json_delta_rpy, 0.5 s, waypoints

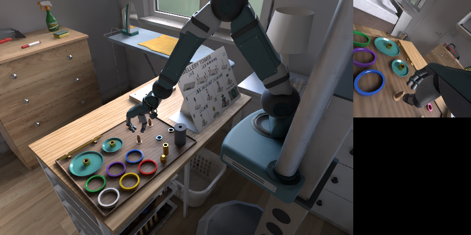R 498 263 903, 0 0 -100, 87 49 0, 21, tips 15 29 125, 24 65 126, 6 65 126. Base. Camera -139 668 1534, 56 -56 -61, -71 -71 0

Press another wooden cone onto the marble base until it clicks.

{"arm": {"position": {"x": 0.0, "y": 0.1, "z": -6.1}, "thumb": {"thumb_x": 0.0, "thumb_y": -0.7, "thumb_z": -0.1}, "index": {"index_x": 0.0, "index_y": -0.1, "index_z": 0.0}, "middle": {"middle_x": 0.0, "middle_y": -0.2, "middle_z": -0.1}}}
